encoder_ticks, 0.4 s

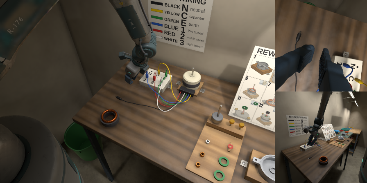R joints 0 59 98 55 32 34, 599 110 930, 5 43 -90, 99 9 10, 16. Torso joints 383. Camera 126 -402 1557, 48 50 -72, 65 -75 -8
2046,2721,3158,2670,2412,2438,16,383

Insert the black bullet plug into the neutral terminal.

2131,2799,3170,2841,2590,2199,29,383
